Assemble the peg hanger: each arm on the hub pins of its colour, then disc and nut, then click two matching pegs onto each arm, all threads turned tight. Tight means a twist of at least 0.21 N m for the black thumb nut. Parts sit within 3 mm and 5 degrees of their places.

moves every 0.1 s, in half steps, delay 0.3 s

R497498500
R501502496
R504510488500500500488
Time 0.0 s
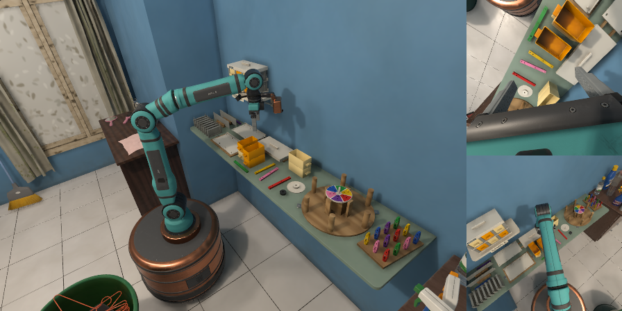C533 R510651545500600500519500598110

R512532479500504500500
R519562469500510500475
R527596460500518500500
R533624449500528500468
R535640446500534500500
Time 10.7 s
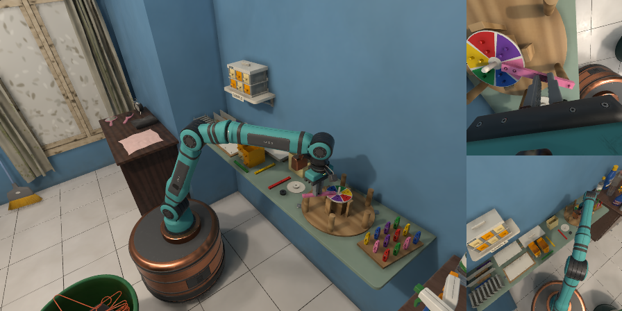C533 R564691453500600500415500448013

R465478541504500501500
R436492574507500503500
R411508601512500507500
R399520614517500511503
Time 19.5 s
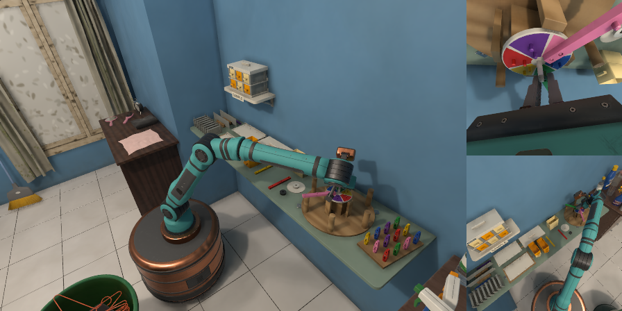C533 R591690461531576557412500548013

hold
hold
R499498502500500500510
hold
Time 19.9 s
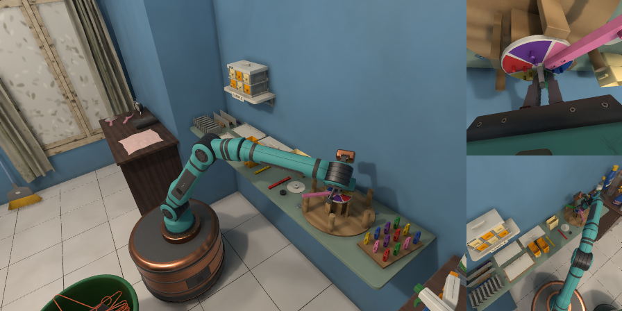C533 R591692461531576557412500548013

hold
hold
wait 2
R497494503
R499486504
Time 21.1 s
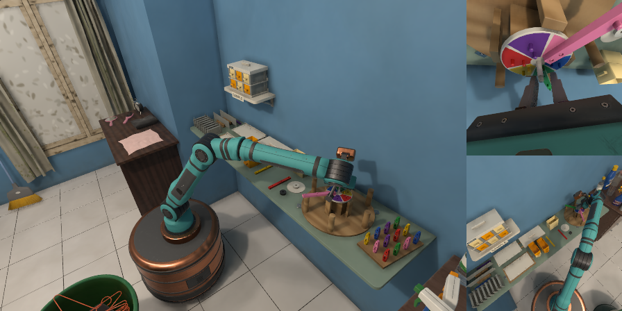C533 R591689462531576557413500548023

R392480621
R389484619
R389488619
R386490619
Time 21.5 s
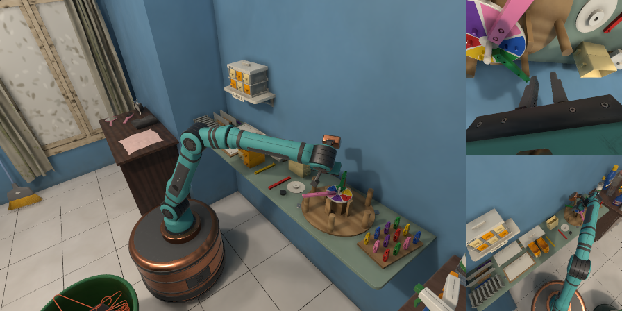C533 R579682478531576557413500548023

R388494618
R386494619
R389496619
R391496620
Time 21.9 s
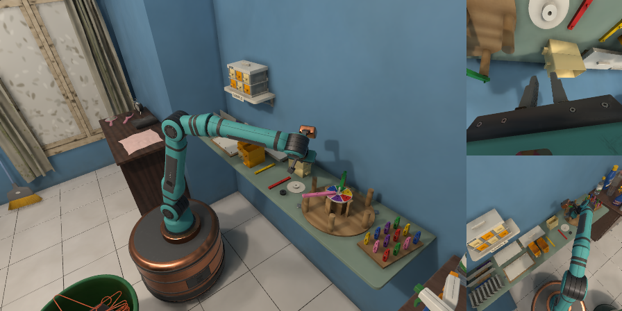C533 R560680499532576557413500549023

R391498620
R392500621
R391500623
R393502624500498500500
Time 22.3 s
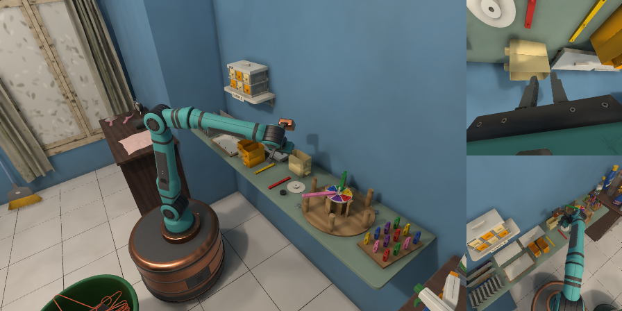C533 R540679520531576556413500549023

R395502624
R397504625
R399504626
R399506626
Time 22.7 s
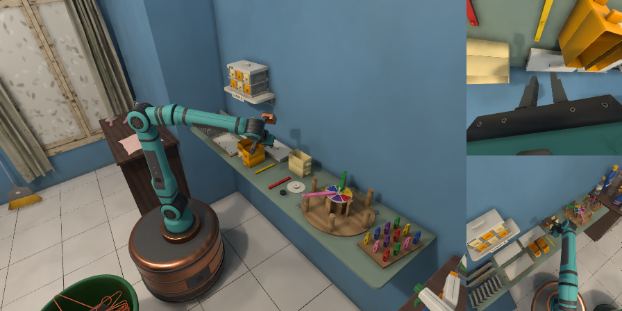C533 R522680541531576556413500549023

R400506628
R402506629
R402506629
R405506629
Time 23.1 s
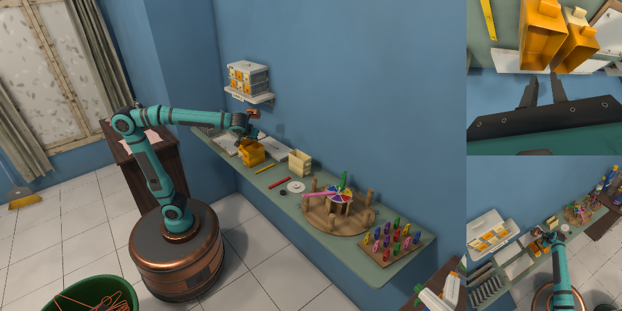C533 R504681564531577556412500548023

R407508625
R411508624
R414508620
R416508617
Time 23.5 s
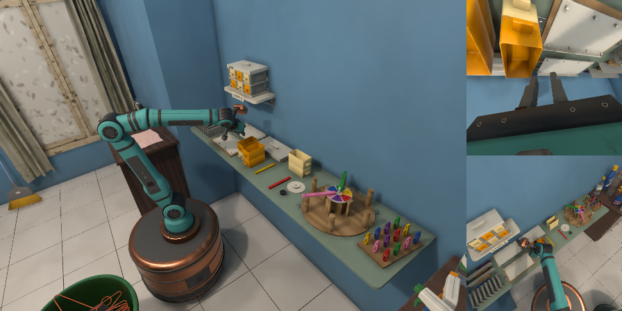C533 R487683586531577556412501548023

R419508617
R420508618
R423508618499502502500
R427508613493506505500
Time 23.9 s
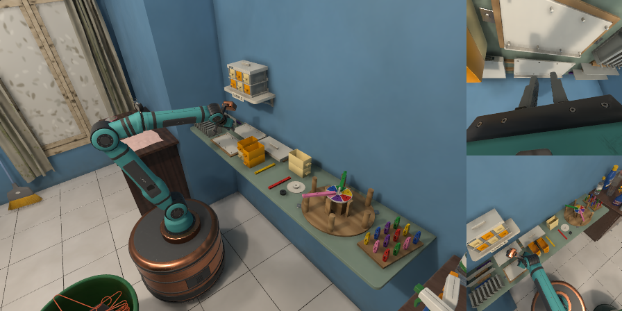C533 R472685607531577556412501548023

R432510607489510507500
R436510605484514510497
R436510608480518515500
R434510614475524518500
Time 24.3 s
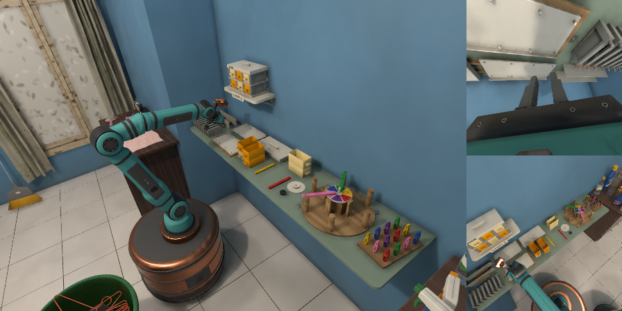C533 R458687627532578554413501550023

R432510623471528523500
R432510633467532528500
R441508640467534532500
R456506647468534533497
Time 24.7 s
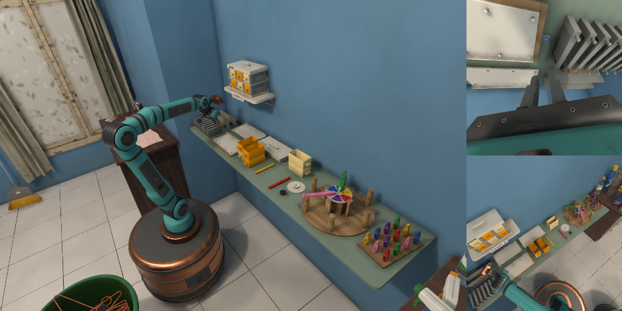C533 R447689645530586541419500558020

R488502646471532533500
R514512639474530533500
R523544618479526529500
R515578594484522526500
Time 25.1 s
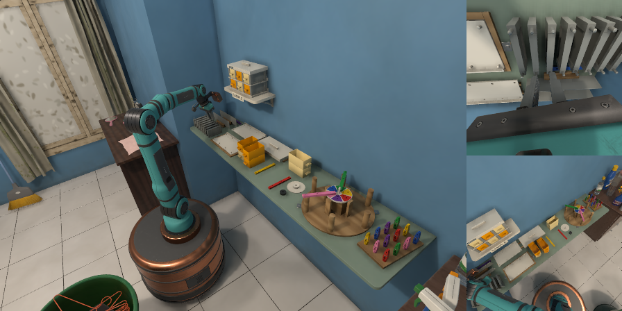C533 R437691669520596518432500574019

R501588557489514517500
R492574529
R490548510
R490528502
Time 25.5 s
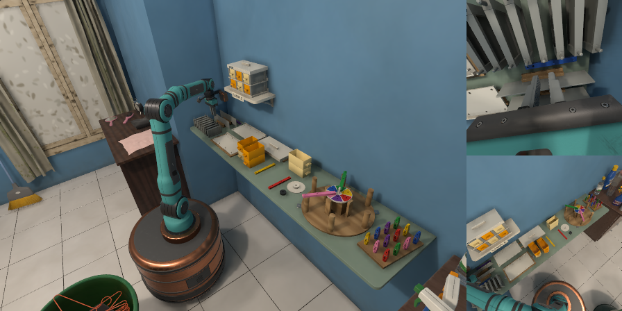C533 R439698692504600502445501584017

hold
hold
hold
R498498499
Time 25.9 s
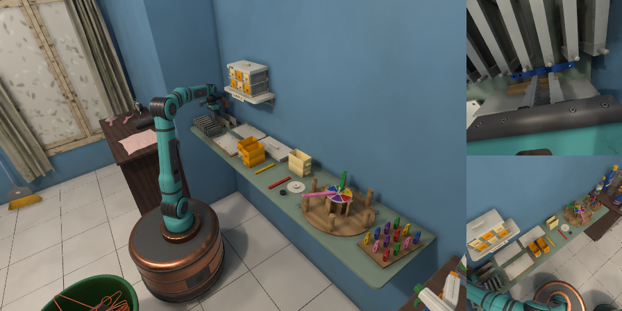C533 R438709696500600499448501585017

hold
hold
R498498496
hold
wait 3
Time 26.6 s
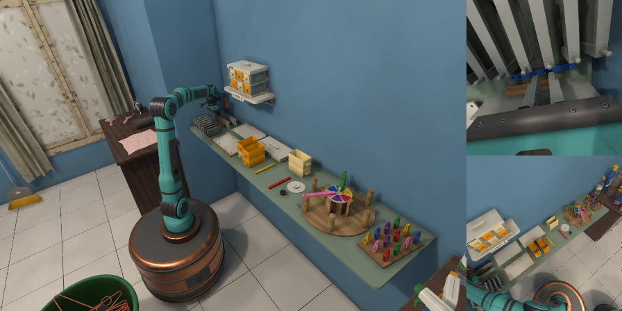C533 R438710695500600499448501585017

R496502499
R493508499502502501500
R490516500
R490520500
R493520499
R496514499
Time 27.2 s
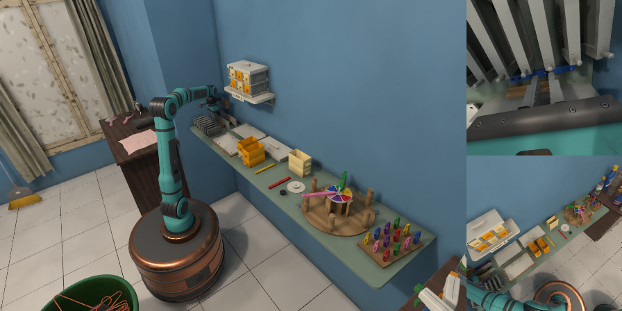C533 R438711695500600500448500586017

R498508499
hold
hold
R498496499500500500483
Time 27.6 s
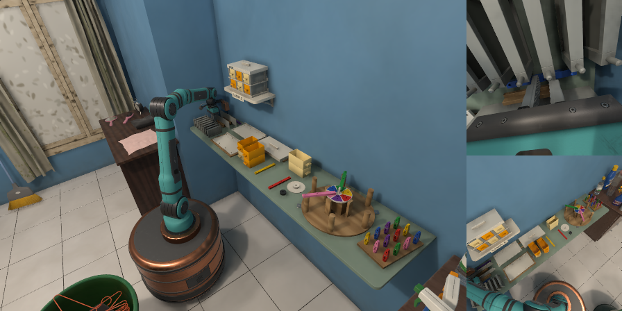C533 R437714695500600500449500586017

hold
hold
hold
hold
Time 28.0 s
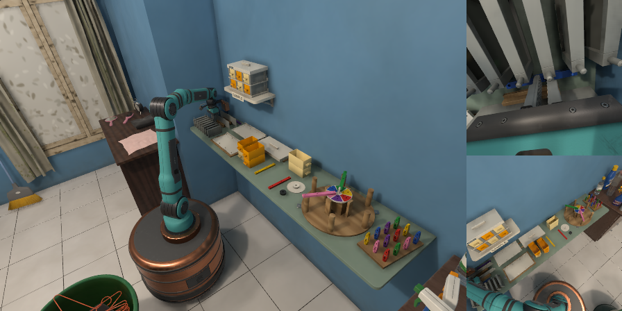C533 R437714695500600500449500586004

hold
R498492499
R498486499
R500468497
R501446496
R506408487
R508376473
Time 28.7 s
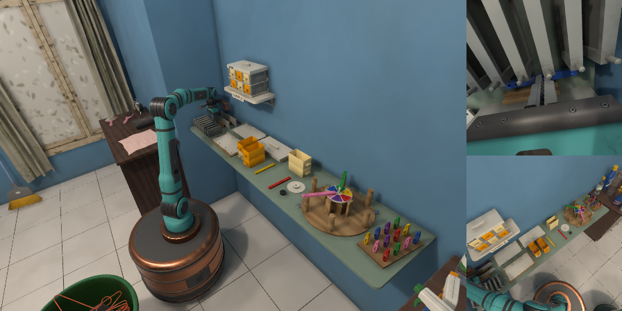C533 R437713696500600500449500586003

R507370437
R500390400
R491436367
R485478349
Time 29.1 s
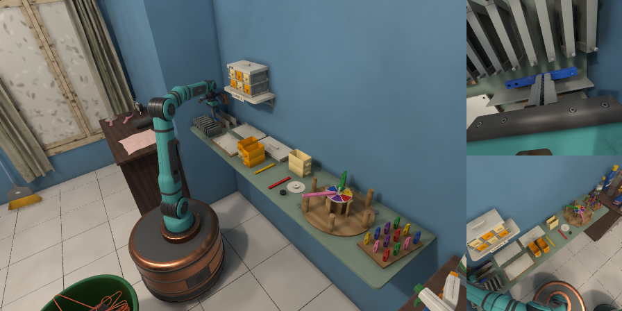C533 R438697693500600500449500586003

R490510340
R498522339
R512520338
R524514339
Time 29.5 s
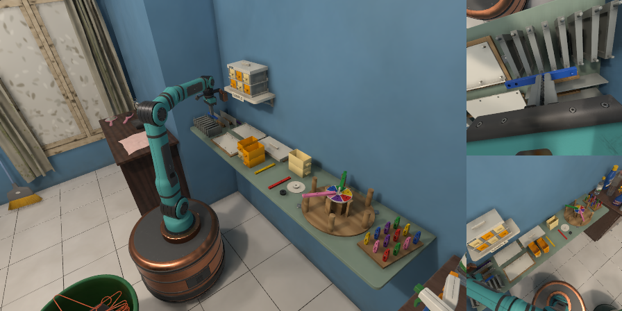C533 R437687670499600500449499586003

R536506340
R545502341
R554498343
R559496347
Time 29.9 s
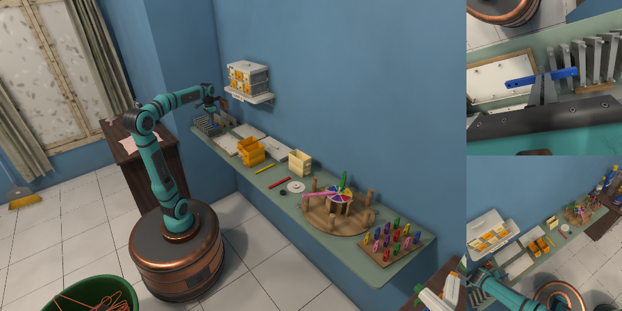C533 R440691642499600501449499586003

R563494348
R565492349
R569488350
R571488351
